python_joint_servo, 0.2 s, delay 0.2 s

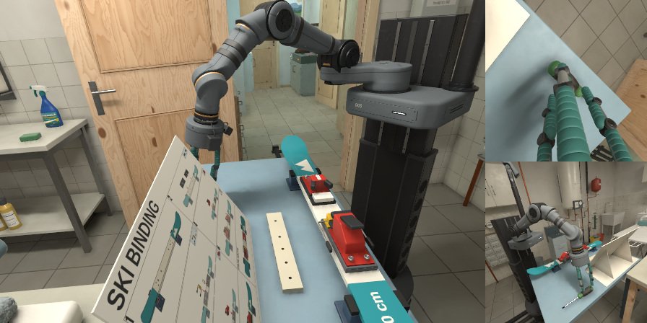R joints 44 -41 59 72 -24 45 -60, 690 -174 64, 18 -14 -97, 79 -57 23, 57. Torso joints 843. Base. Camera 960 476 471, -49 -75 -45, -81 58 -7
arm.servo_j([0.770, -0.721, 1.035, 1.251, -0.415, 0.782, -1.046])
arm.gripper.move(0.057)
torso.move(0.843)
base.move(0.000, 0.000, 0.000)

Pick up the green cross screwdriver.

arm.servo_j([0.790, -0.742, 1.110, 1.182, -0.421, 0.762, -1.005])
torso.move(0.844)
